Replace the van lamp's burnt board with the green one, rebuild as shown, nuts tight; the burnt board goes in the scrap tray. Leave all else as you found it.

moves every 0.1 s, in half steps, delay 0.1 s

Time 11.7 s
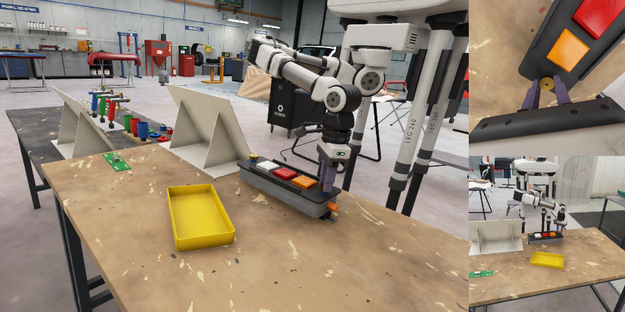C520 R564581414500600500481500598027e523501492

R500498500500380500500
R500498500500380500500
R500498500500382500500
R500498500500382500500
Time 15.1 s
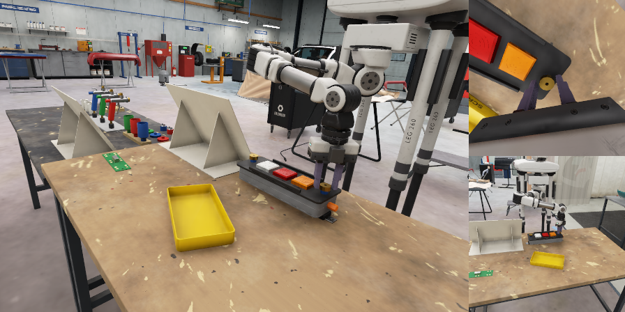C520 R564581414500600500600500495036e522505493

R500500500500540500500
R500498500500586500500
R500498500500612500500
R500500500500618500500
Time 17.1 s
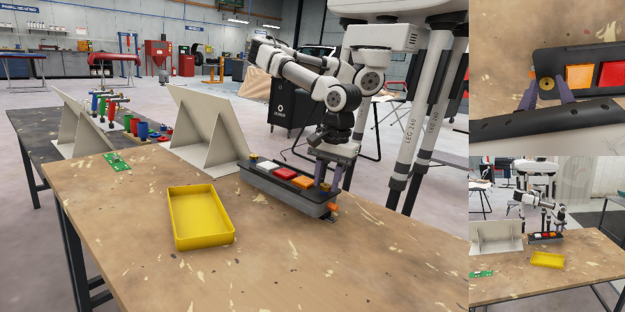C520 R564581414500600500440500580036e523499492

R500500500500618500500
R500500500498620500500
R500500500498620500500e500498502
R500500500500616498485
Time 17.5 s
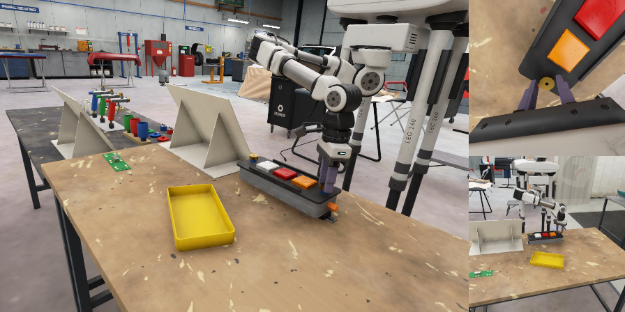C520 R564581414499600500522501597036e523498492

R500500500500580498500
hold
R500500500500506500500
hold
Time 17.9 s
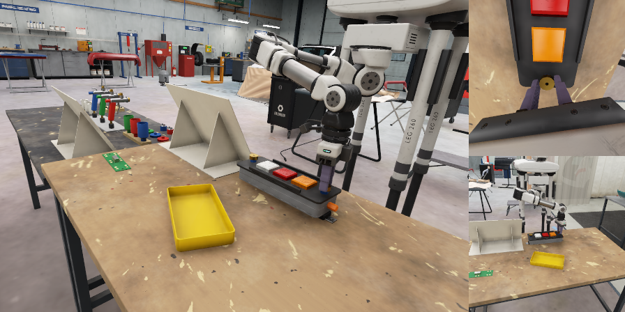C520 R564581414500600500555500584028e523497492

hold
R500500500500496500500
R500500500500460500493
R500500500500414500504
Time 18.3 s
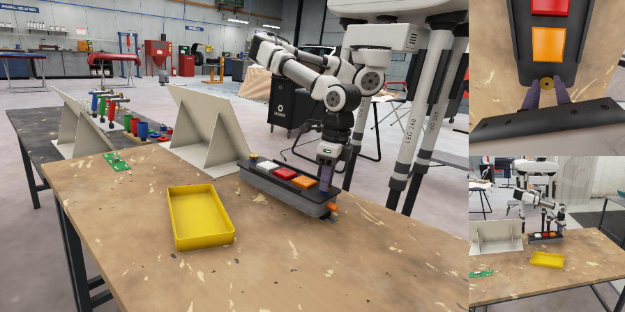C520 R564581414500600500545500589027e523498492

R500500500500388502500
R500500500500382502500
R500500500500382502500
R500500500500382500500
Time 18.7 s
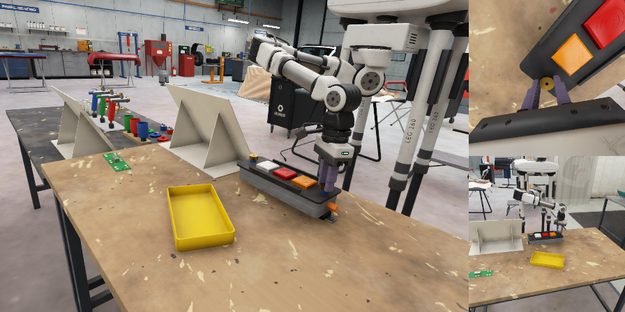C520 R564581414500600500464500593027e523499492

R500500500500380500500
R500498500500380502500
R500498500500382502500e498514500
R500498500500382502500
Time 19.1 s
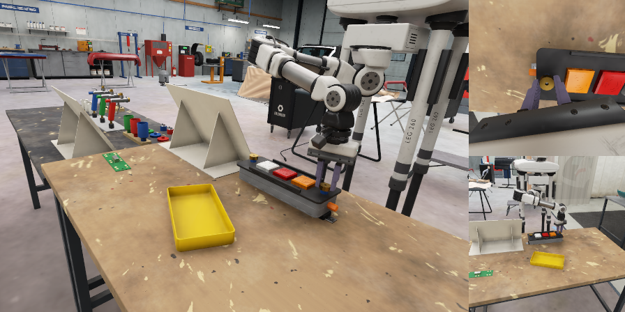C520 R564581414500600500405500533027e523501492

R500498500500380500500
R500498500500380500500
R500498500500380502500
R500498500500382502500
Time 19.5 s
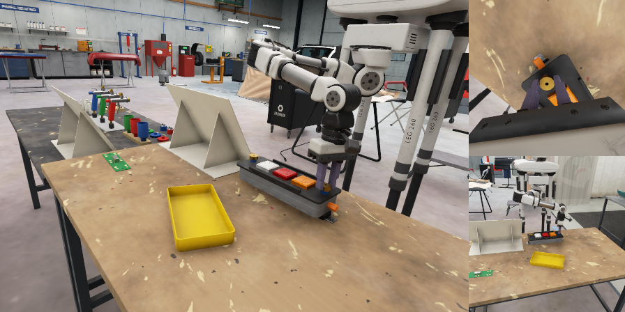C520 R564581414500600500414500448027e522502493

R500498500500382502500
R500498500500380500500
R500498500500380500500
R500498500500380500500
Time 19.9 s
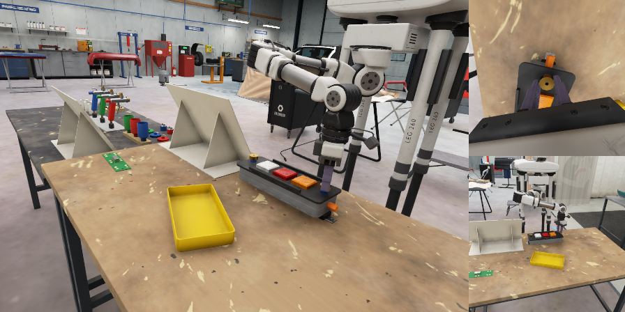C520 R564581414500600500485500401027e522503493

R500498500500382500500
R500498500500382502500
R500498500500380502500
R500498500500380500500e498512502
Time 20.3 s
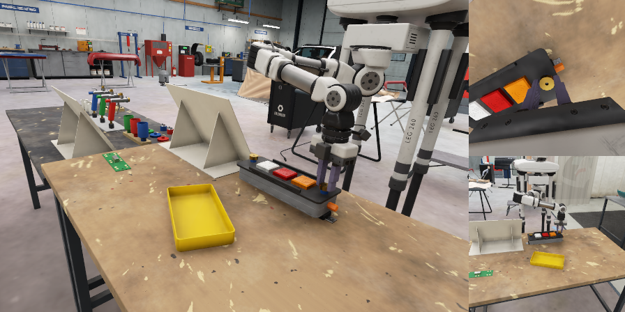C520 R564581414500600500566500425027e522504493

R500498500500382500500
R500498500500384500500
R500498500500420500500
R500498500500466500500
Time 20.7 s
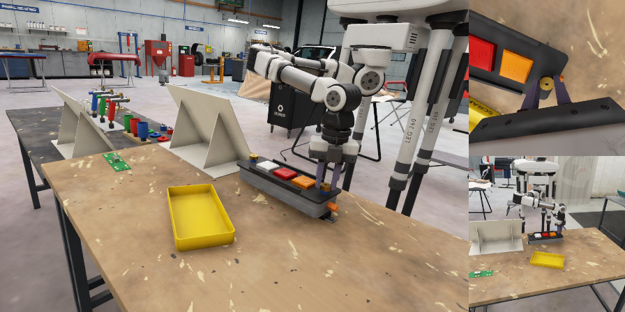C520 R564581414500600500600500491027e522505493

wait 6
R500496500
hold
hold
R500496500500500500510
R500496500500500500509
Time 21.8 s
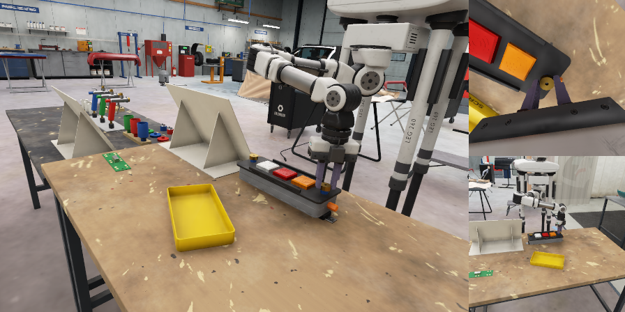C520 R564581414500600500600500494027e522505493

hold
hold
R500502500500518500500
R500502500500562500500
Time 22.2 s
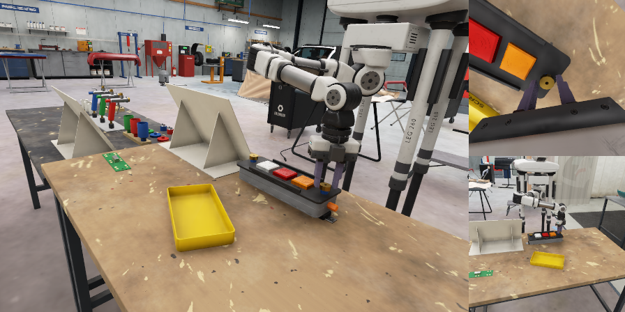C520 R564580414500600500599500489036e522505493

R500500500500600500500
R500500500500616500500
R500500500500620500500
R500500500500620500500
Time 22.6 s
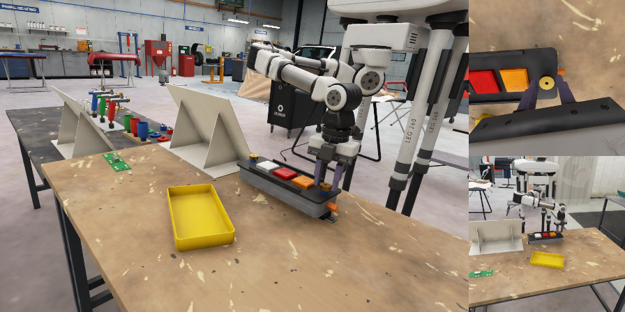C520 R564580414500600500562500422036e522504493

R500500500500618498500
R500500500500618498500
R500500500500620500500
R500500500500620500500e500502500
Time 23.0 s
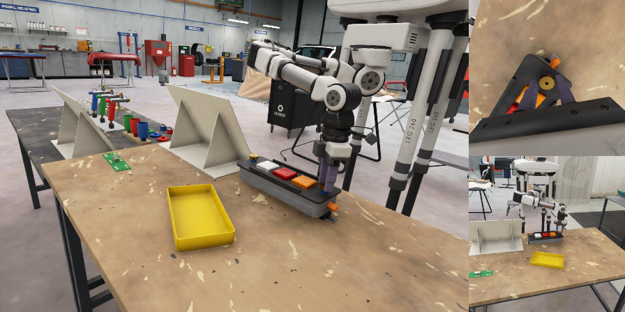C520 R564580414500600500480500402036e522502492

R500500500498618500500
R500500500498618500500
R500500500500620500500
R500500500500620500500
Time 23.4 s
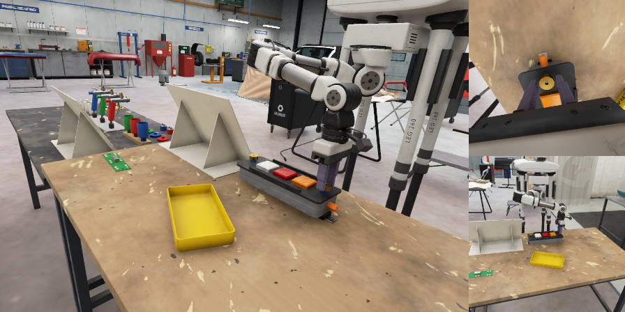C520 R564580414500600500412500452036e522502493

R500500500500618500500
R500500500500618500500
R500500500500620498500
R500500500500620498500
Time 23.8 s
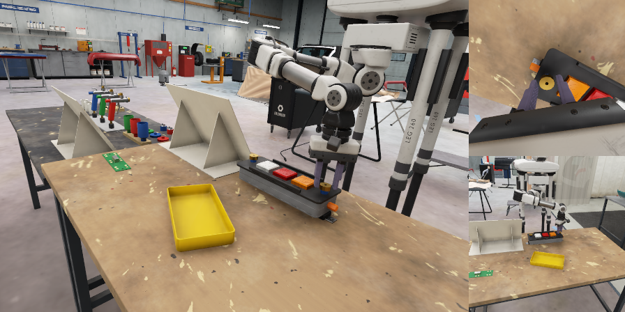C520 R564580414500600500407500537036e523500492

R500500500500618500500
R500500500500618500500
R500500500500620500500
R500500500500620500500
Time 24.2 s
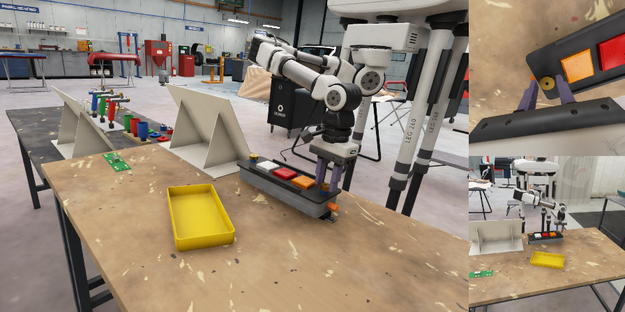C520 R564580414500600500468500595036e523498492

R500500500500618500500e502496498
R500500500500618500500
R500500500500600500485
R500498500500556500500
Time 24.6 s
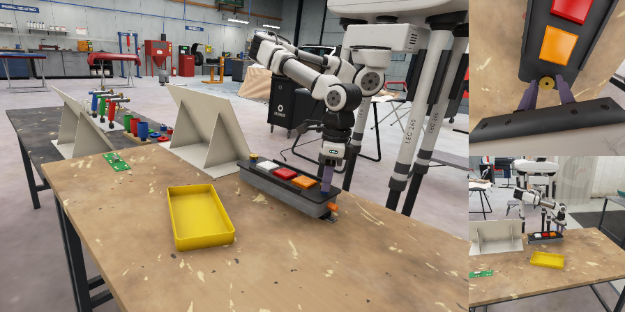C520 R564580414500600500548500588036e524496491

R500500500500518500500
R500500500
hold
hold
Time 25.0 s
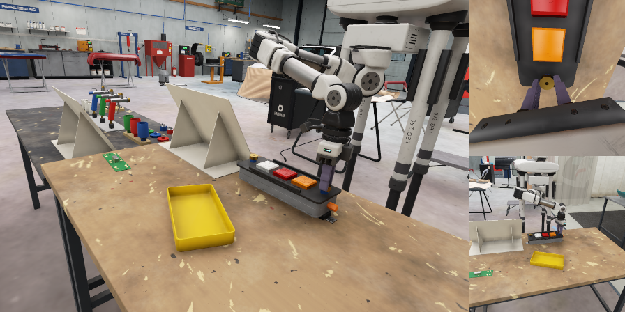C520 R564580414500600500555500584028e524496491

R500500500500482500500
R500500500500438500493
R500500500500398500504
R500500500500384500500
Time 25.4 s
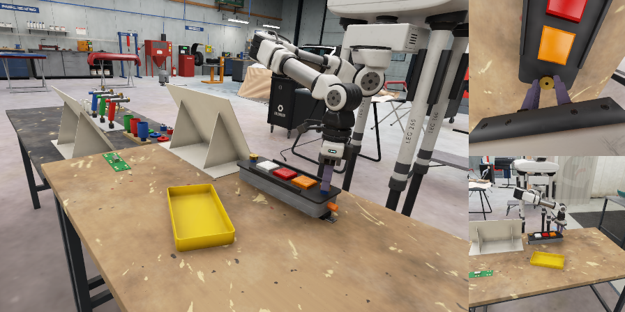C520 R564580414500600500517500599027e524497492

R500500500500382500500
R500500500500380500500
R500500500500380500500
R500500500500382500500
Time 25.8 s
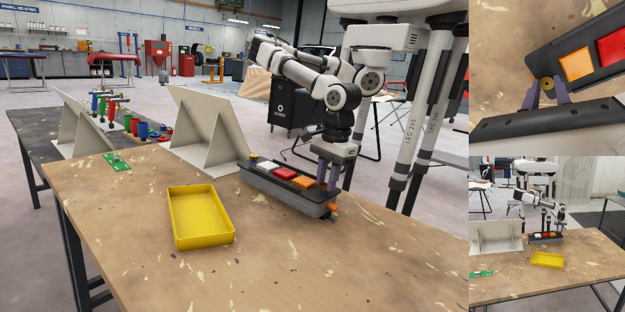C520 R564580414500600500436500577027e523499492

R500500500500382502500
R500500500500380502500e496516502
R500500500500380500500
R500500500500382500500
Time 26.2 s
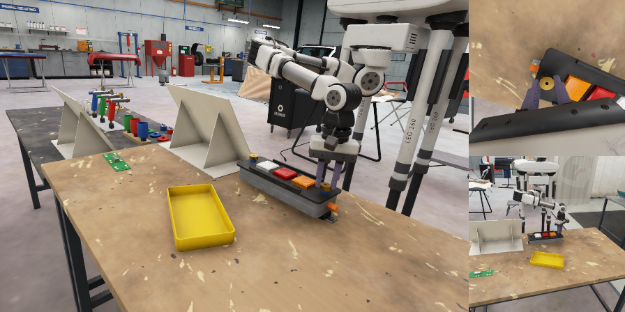C520 R564580414500600500400500500027e523501493

R500500500500382500500
R500500500500380502500
R500500500500380502500
R500500500500380502500
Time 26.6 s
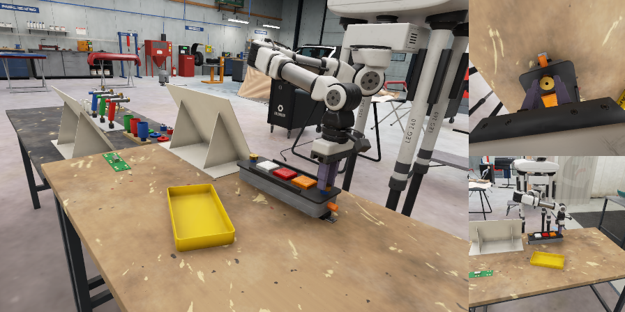C520 R564580414500600500436500424027e522502493

R500498500500380500500
R500498500500382500500
R500498500500382500500
R500498500500380502500
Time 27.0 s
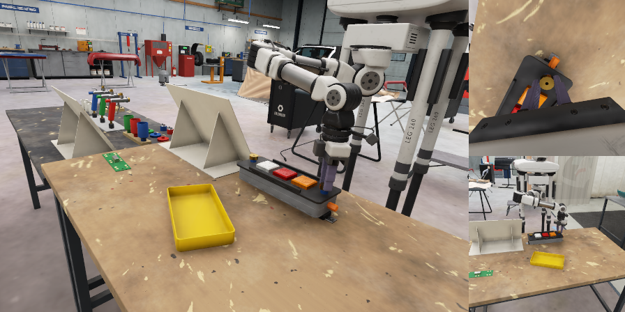C520 R564580414500600500517500401027e522503493

R500498500500380502500e498508502
R500498500500382500500
R500498500500382500500
R500498500500380502500
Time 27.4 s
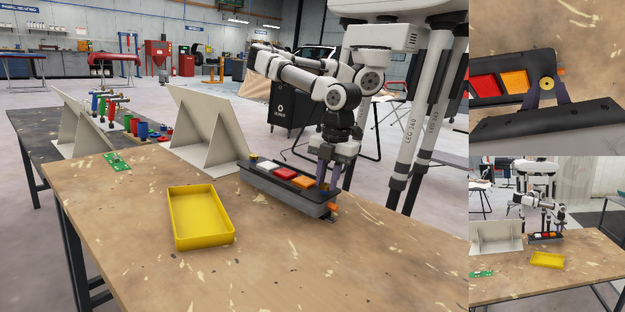C520 R564580414500600500586500450027e522505493

R500498500500398502500
R500498500500444500500
R500498500500482500500
hold
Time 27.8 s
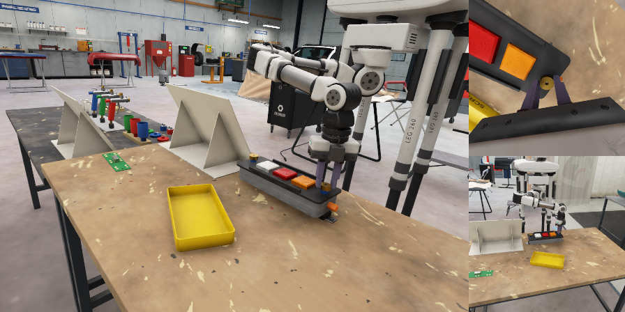C520 R564580414500600500600500494027e522505493

hold
R500498500500500500510
R500498500500500500509
hold
R500500500
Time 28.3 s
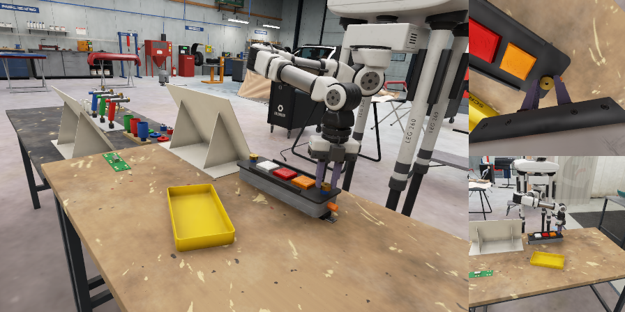C520 R564580414500600500600500495038e522505493

R500502500500518500500
R500502500500564500500
R500500500500602500500
R500500500500616500500
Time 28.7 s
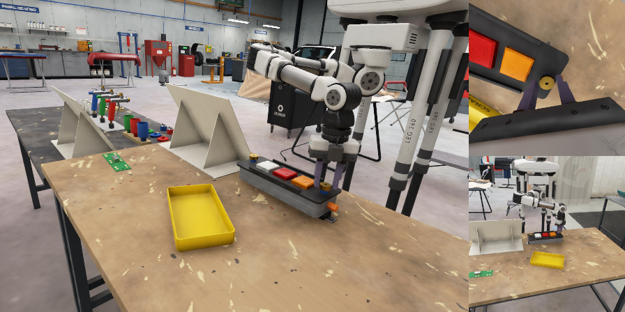C520 R564580414500600500594500465036e522504493

R500500500500618500500e500504498
R500500500500620498500
R500500500500620498500
R500500500500618500500
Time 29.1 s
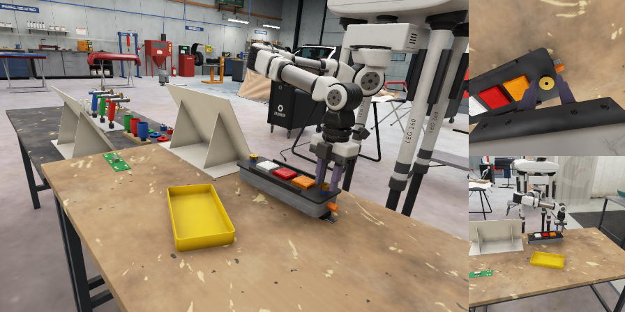C520 R564580414500600500534500406036e522504493

R500500500500618500500
R500500500500620500500
R500500500500620500500
R500500500498618500500
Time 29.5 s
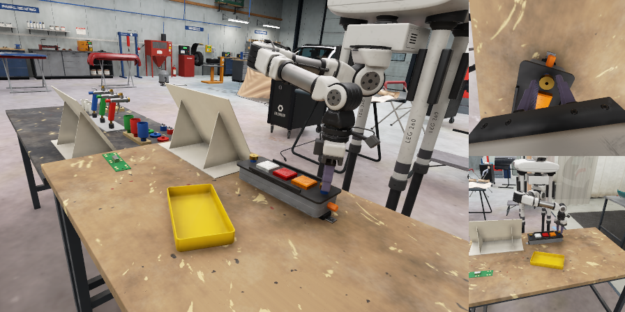C520 R564580414500600500449500414036e522502492

R500500500498618500500
R500500500500620500500
R500500500500620498500
R500500500500618500500
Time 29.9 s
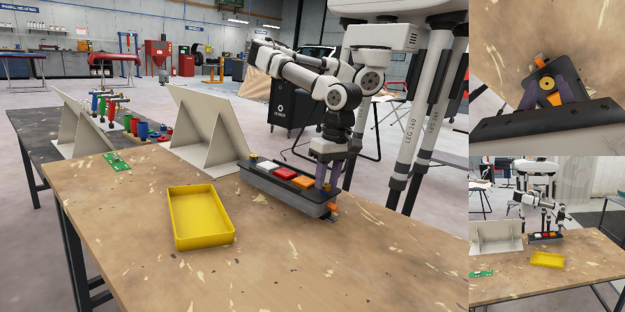C520 R564580414500600500401500483036e523501492

R500500500500618500500
R500500500500618500500
R500500500500620500500e500498500
R500500500500620500500
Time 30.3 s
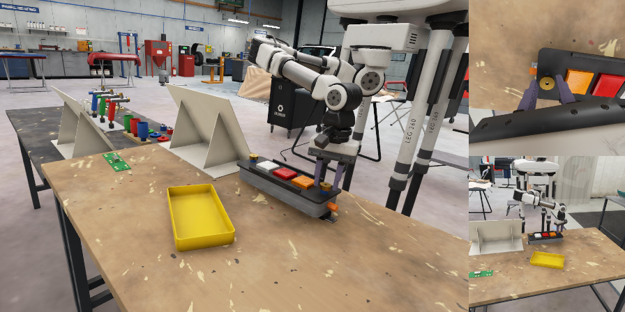C520 R564580414500600500424500564036e523499492

R500500500500618500500
R500500500500618500500
R500500500498620500500
R500500500498620500500
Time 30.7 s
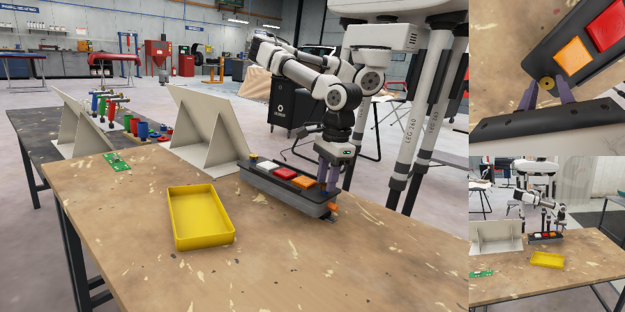C520 R564580414500600500500500600036e523497492

R500500500500600500485
R500500500500556500500
hold
hold
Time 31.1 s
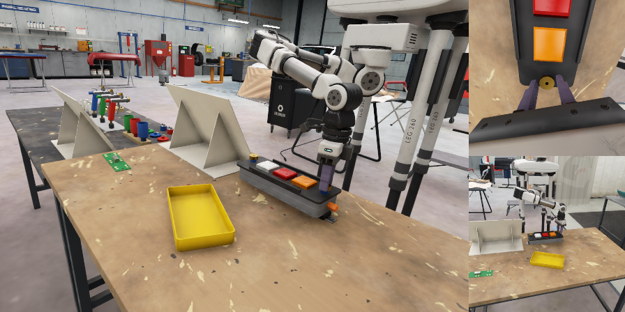C520 R564580414499600500555501583033e524496491

hold
hold
R500500500500482500493
R500500500500438500504
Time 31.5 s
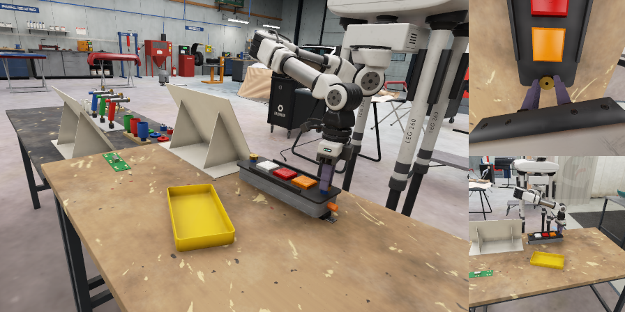C520 R564580414499600500551500586027e524496491

R500500500500398500500
R500500500500382500500
R500500500502382500500e496516502
R500500500502382500500
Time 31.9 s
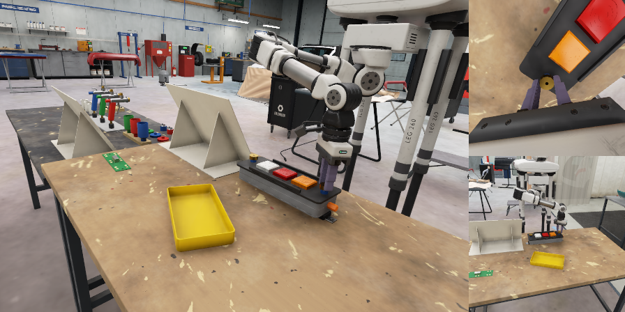C520 R564580414500600500474500597027e523498492

R500500500500382500500
R500500500500380500500
R500500500500380502500
R500500500500380502500
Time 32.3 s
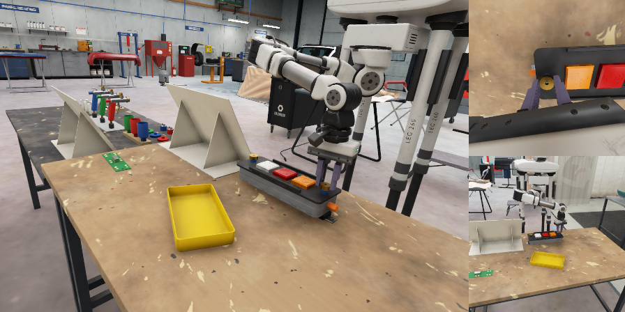C520 R564580414500600500409500542027e523500492

R500500500500382500500
R500500500500382500500
R500498500500380502500
R500498500500380502500
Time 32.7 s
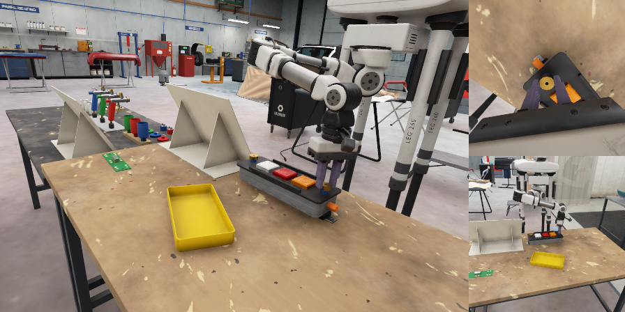C520 R564580414500600500409500458027e523501493

R500498500500380502500
R500498500500382500500e498512502
R500498500500382500500
R500498500500380500500
